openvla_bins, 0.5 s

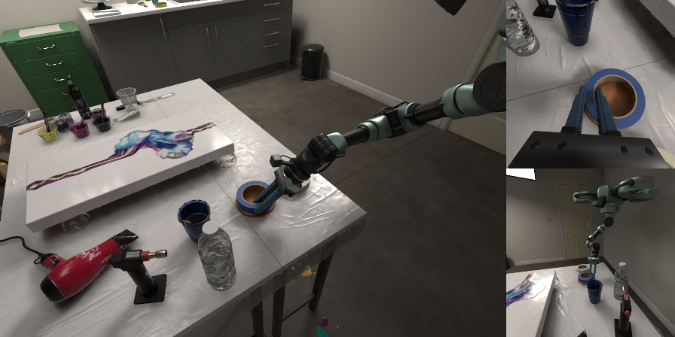R 14 107 753, -65 64 40, -18 -64 75, 18. Camera 1349, -4 -75 -66

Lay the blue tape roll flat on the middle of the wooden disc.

128 130 130 128 129 127 140
